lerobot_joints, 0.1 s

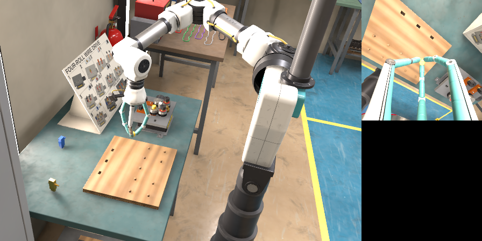R joints 103 37 -115 104 -85 70 -38, 462 -93 116, 0 0 -100, 21 -98 0, 12, tips 0 -11 199, 10 6 199, -13 8 199. Torso joints 430. Camera 86 879 918, 17 -80 -57, -95 -29 12
{"j1.pos": 102.6, "j2.pos": 36.7, "j3.pos": -115.1, "j4.pos": 104.2, "j5.pos": -84.7, "j6.pos": 70.4, "j7.pos": -37.6, "grip.pos": 7, "thumb_x.pos": 0.0, "thumb_y.pos": -10.6, "thumb_z.pos": 198.7, "index_x.pos": 10.2, "index_y.pos": 6.4, "index_z.pos": 199.4, "middle_x.pos": -12.7, "middle_y.pos": 7.8, "middle_z.pos": 199.1, "t1.pos": 429.5}

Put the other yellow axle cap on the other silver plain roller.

{"j1.pos": 105.4, "j2.pos": 46.6, "j3.pos": -116.9, "j4.pos": 106.5, "j5.pos": -84.5, "j6.pos": 72.3, "j7.pos": -45.4, "grip.pos": 0, "thumb_x.pos": 0.0, "thumb_y.pos": 1.2, "thumb_z.pos": 194.5, "index_x.pos": -5.2, "index_y.pos": -3.4, "index_z.pos": 192.7, "middle_x.pos": 2.5, "middle_y.pos": -1.2, "middle_z.pos": 193.3, "t1.pos": 431.7}
